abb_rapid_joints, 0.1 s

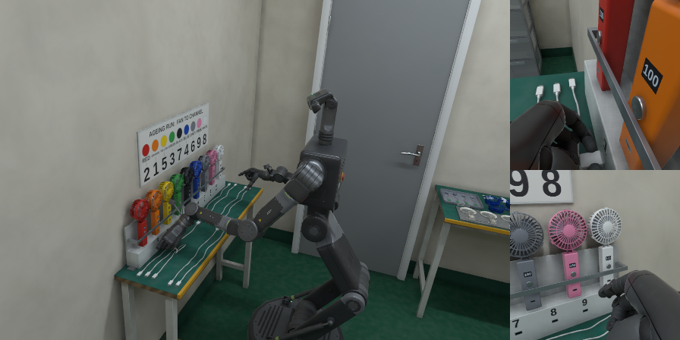R joints -14 11 0 129 -9 -45 65, 439 -246 156, 67 34 -66, 67 -66 34, 72, tips 15 -12 123, 15 106 124, 6 44 74, -10 40 66, -21 39 60. L joints 34 10 -19 61 -27 -74 126, 622 334 29, 59 3 -81, 10 -99 4, 4, tips 16 -33 106, 18 -60 108, 6 -45 63, -11 -43 56, -22 -42 51. Torso joints 351. Base. Camera -197 1569 1023, 28 -88 -38, -94 -33 7
T_ROB_R: MoveAbsJ [-13.7,10.8,0.1,128.8,-9.0,-45.5,64.7], vmax, fine, tool0;
T_ROB_R: g_MoveTo 71.9;
T_ROB_R: Set_thumb [15.1,-12.3,123.0];
T_ROB_R: Set_index [15.4,105.5,123.8];
T_ROB_R: Set_middle [6.0,43.7,74.1];
T_ROB_R: Set_ring [-9.7,40.2,66.3];
T_ROB_R: Set_little [-21.1,38.8,59.9];
T_ROB_L: MoveAbsJ [34.3,10.3,-18.9,61.0,-26.6,-74.4,126.1], vmax, fine, tool0;
T_ROB_L: g_MoveTo 4.0;
T_ROB_L: Set_thumb [15.6,-33.4,106.1];
T_ROB_L: Set_index [18.1,-59.8,108.3];
T_ROB_L: Set_middle [6.4,-45.0,62.8];
T_ROB_L: Set_ring [-10.5,-42.7,56.0];
T_ROB_L: Set_little [-22.2,-41.7,50.7];
Set_torso [351.0];
Set_base [0.0,0.0,0.0];

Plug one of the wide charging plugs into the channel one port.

T_ROB_R: MoveAbsJ [-13.7,10.8,0.1,128.8,-8.9,-45.5,64.7], vmax, fine, tool0;
T_ROB_R: g_MoveTo 71.8;
T_ROB_R: Set_thumb [14.9,-12.0,123.1];
T_ROB_R: Set_index [15.6,105.6,124.2];
T_ROB_R: Set_middle [6.1,43.7,74.0];
T_ROB_R: Set_ring [-9.8,40.2,66.2];
T_ROB_R: Set_little [-20.9,38.9,60.0];
T_ROB_L: MoveAbsJ [35.0,10.1,-18.9,60.2,-26.6,-74.0,126.1], vmax, fine, tool0;
T_ROB_L: g_MoveTo 0.0;
T_ROB_L: Set_thumb [19.3,-53.4,95.0];
T_ROB_L: Set_index [22.4,-40.7,95.3];
T_ROB_L: Set_middle [6.5,-45.0,62.7];
T_ROB_L: Set_ring [-10.3,-42.9,56.1];
T_ROB_L: Set_little [-21.8,-41.7,50.7];
Set_base [0.1,0.1,0.0];
